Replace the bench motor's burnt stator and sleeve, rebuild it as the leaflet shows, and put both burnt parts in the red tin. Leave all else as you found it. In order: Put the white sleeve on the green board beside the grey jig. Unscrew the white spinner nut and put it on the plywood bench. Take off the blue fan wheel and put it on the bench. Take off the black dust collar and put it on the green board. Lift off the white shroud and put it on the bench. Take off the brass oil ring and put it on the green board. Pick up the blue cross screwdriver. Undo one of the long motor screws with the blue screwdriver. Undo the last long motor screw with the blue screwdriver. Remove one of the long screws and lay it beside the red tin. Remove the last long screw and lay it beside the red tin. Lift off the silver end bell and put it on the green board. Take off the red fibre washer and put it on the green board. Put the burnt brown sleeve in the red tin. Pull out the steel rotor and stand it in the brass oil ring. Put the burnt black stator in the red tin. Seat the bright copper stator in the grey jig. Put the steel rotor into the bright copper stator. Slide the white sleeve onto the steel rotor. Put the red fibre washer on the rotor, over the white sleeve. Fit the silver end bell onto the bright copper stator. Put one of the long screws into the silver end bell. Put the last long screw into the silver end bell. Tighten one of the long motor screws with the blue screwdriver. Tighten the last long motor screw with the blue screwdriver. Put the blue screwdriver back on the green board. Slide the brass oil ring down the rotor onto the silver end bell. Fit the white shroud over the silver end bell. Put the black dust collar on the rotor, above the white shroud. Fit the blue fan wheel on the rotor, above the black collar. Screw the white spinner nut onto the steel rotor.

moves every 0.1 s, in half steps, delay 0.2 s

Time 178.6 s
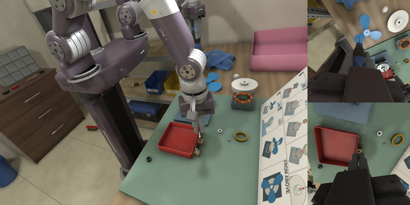C535 R512604347500600500600500492008e483485361 L536562452500600500542500409029e490454466

R499516503
R498532504
R498526504
R500510500
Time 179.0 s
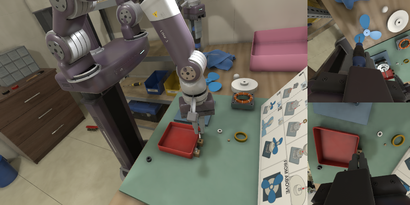C535 R512607347499600500600501492008e484488360 L537562452500600500542500409029e490454466

R498508501
R496510500
R497508499
hold
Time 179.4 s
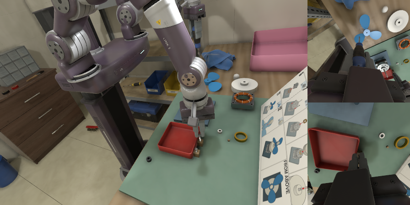C535 R512610348500600500600500492008e485490360 L537562452500600500542500409029e490454466

hold
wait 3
R498496504
hold
hold
